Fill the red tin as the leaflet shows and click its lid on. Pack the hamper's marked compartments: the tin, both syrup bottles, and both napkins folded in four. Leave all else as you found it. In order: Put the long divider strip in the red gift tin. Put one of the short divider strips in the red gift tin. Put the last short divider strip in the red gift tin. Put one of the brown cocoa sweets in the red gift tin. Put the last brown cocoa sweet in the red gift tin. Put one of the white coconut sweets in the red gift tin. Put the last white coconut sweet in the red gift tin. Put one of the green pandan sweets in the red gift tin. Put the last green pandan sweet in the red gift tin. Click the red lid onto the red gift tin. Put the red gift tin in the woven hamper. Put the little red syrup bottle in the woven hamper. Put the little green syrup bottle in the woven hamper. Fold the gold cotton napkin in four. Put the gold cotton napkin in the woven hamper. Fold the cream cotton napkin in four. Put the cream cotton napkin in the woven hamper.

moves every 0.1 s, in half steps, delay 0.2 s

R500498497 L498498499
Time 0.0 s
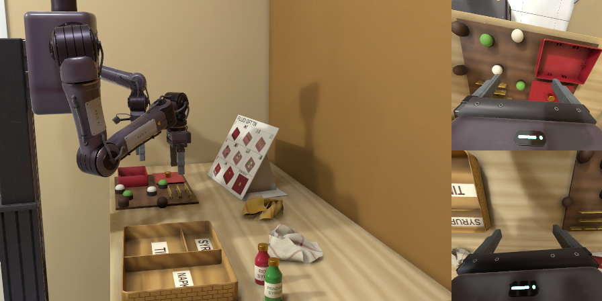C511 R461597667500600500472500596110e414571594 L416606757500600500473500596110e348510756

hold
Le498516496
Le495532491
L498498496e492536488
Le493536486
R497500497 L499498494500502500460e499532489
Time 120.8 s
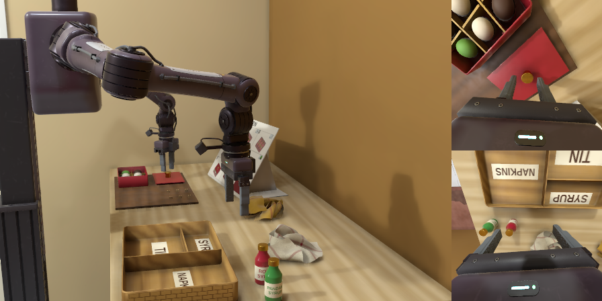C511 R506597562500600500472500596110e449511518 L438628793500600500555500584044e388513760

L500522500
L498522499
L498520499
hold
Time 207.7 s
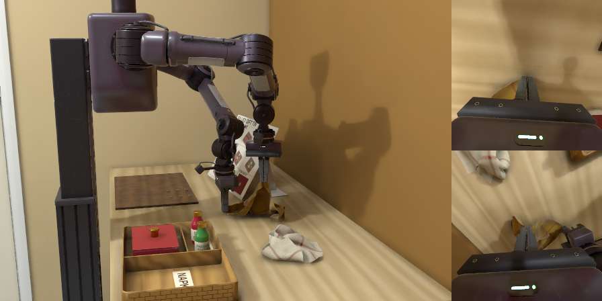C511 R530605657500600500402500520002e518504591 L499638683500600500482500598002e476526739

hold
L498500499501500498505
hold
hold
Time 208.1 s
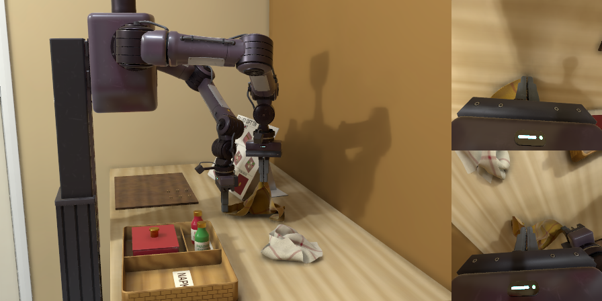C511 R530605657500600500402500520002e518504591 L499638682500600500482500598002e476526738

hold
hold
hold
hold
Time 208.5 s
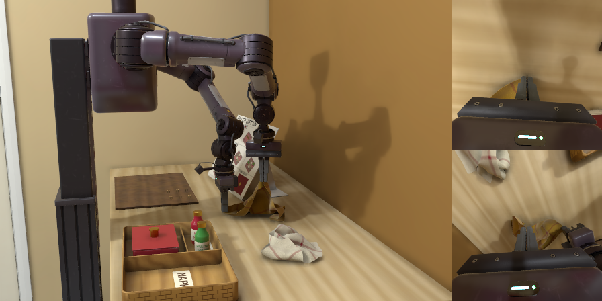C511 R530605657500600500402500520002e518504591 L499638682500600501482499598002e476526738

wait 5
R498496496 L497492500
R497492493500498500500 L497486500
R499490492 L499480502
R500488490500498500500 L497478500500502500500
R499486487500496500500 L497472500
R496482485500494500500 L499464502500502500500
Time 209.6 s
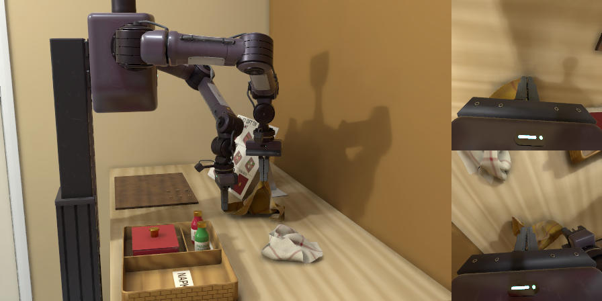C511 R530604655500600500402500518002e518502589 L499635683500600501482499598002e476524740

R496478482500494500500 L499456504e502474511
R495474479500494500500 L497450505500504500500e502466514
R495470477500492500500 L498442506
R493466473500490500500 L499434504500504500500
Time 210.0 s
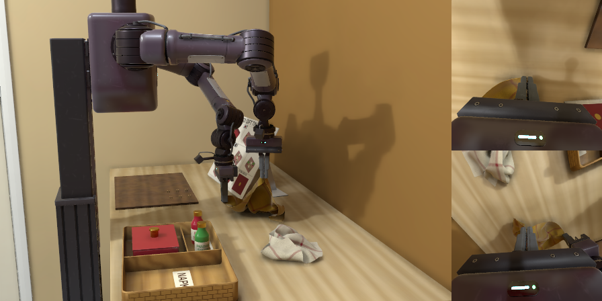C511 R530601653500600500401500515002e518500586 L499628683500600500483500599002e476521742

R491462471500488500500 L498426506500506503500
R488458469500488500500 L498422506502506501500
R487456466500488500500e493452475 L498418506500504500500
R486454465499488502500e490446476 L498416506500506500500e493454513
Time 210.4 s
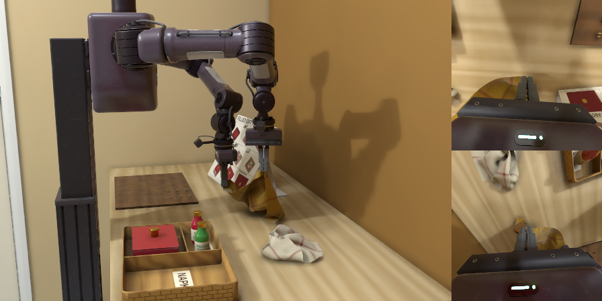C511 R529593647500600500400500508002e517496580 L499614685500600500487500599002e475513746

R482450467499488502500e489460470 L500416507502506501500e499444509
R479452468500486500500e488466469 L501416506502506501500e499430504
R478452469500486500500e484456471 L501420506500506500500e500420500
R475454470500488500500e483456473 L501424506500504500500e494416498
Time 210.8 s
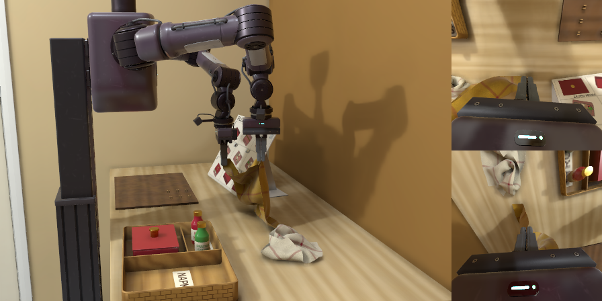C511 R526583640500600500400500499002e515486573 L499596686500600500491500600002e473502750

R474458471500488500500e483468473 L501430506500504500500e491420496
R474460474500490500500 L500436503500504500500e489426492
R476464478499492502500 L500444503502504501500e489448495
R480468480499492502500e484476484 L502452504500504503500e488466499
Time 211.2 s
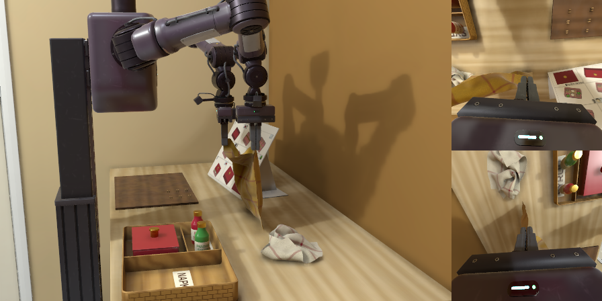C511 R521573633500600500401500488002e510476563 L500578688501600500495500600002e471480750

R482474484500492500500e484470488 L502460504499504502500e487468498
R482476487500494500500e487474491 L500466503e489464495
R483482490500496500500e490484493 L499472502501502498500e492474494
R487486491500496500500e495492494 L499478502e495486497
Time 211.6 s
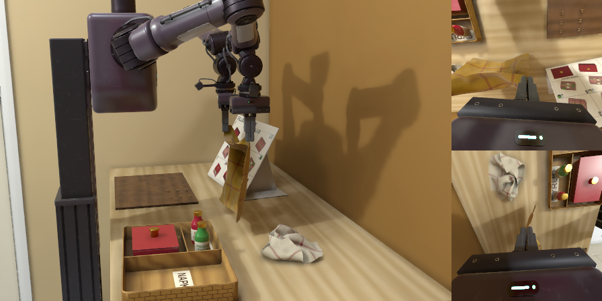C511 R517567629500600500402500482002e508472560 L500569688500600500498500600002e468474750

R490488493 L500482500500502500500
R493490495500498500500 L500486500
R495494497
hold
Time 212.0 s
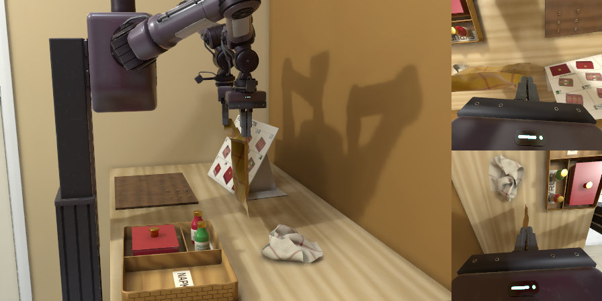C511 R514563628500600500402500480002e506469558 L501563689500600500499500600002e467470749

hold
hold
hold
R497500500
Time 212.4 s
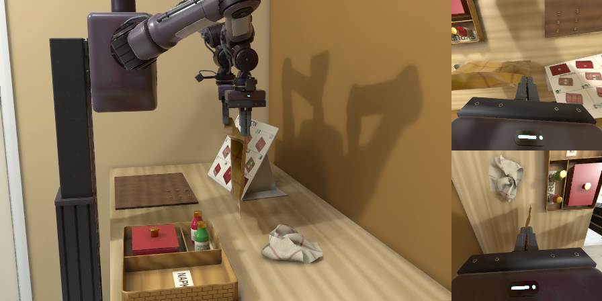C511 R514563627500600500402500479002e505469558 L501563689500600500499500600002e466470749

hold
hold
hold
hold
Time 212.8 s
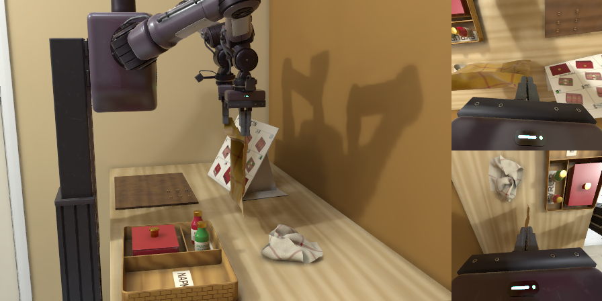C511 R514563627500600500402500479002e505469558 L501563689500600500499500600002e466470749

hold
hold
hold
hold
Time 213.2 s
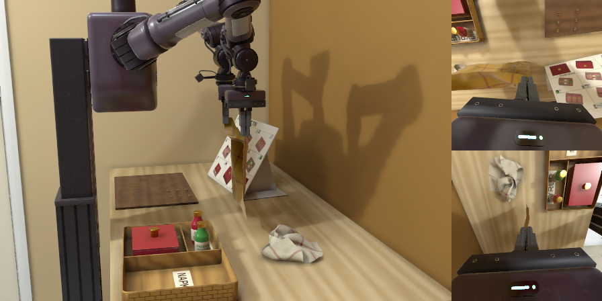C511 R514563627500600500402500479002e505469558 L501563689500600500499500600002e466470749

hold
hold
hold
hold
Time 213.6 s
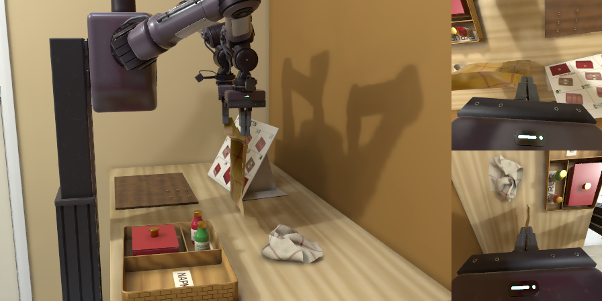C511 R514563627500600500402500479002e505469558 L501563689500600500499500600002e466470749

hold
hold
R494502501 L494500501
R493504500 L492502501
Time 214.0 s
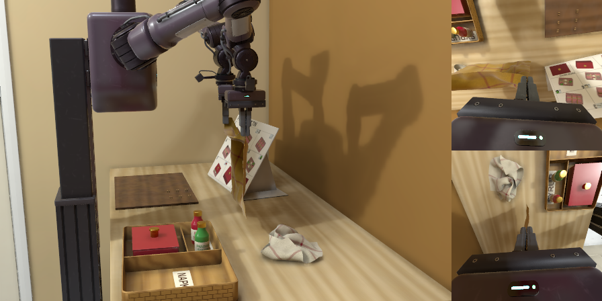C511 R514563627500600500402500479002e505469558 L501563689500600500499500600002e466470749

R491506499 L490504503
R490508500 L490506503
R490510500 L489508502
R488512499 L488508503
